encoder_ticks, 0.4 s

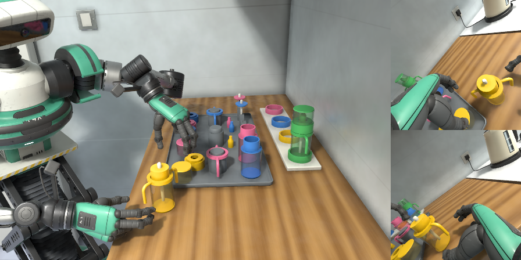R joints 71 49 -81 106 -144 9 -70, 546 29 52, -2 94 -34, 100 3 0, 74, tips 15 2 124, 24 91 125, 6 91 125, -10 40 66, -21 39 60. L joints 74 53 -50 123 49 -101 67, 513 190 130, 2 -2 -100, -97 -25 -1, 67, tips 15 -5 125, 24 -88 126, 6 -88 125, -10 -40 66, -22 -39 60. Torso joints 199. Base. Camera 1083 -321 516, -63 66 -41, 74 67 -5
2853,2602,1122,3257,404,2152,1257,74,15,2,124,24,91,125,6,91,125,-10,40,66,-21,39,60,2893,2648,1477,3446,2606,902,2814,67,15,-5,125,24,-88,126,6,-88,125,-10,-40,66,-22,-39,60,199,0,0,2048

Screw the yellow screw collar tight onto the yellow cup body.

2853,2602,1122,3257,404,2152,1257,74,15,2,124,24,91,125,6,91,125,-10,40,65,-21,39,60,2990,2728,1311,3444,2624,738,3225,69,15,-5,125,24,-89,126,6,-89,125,-10,-40,66,-22,-39,60,199,0,0,2048
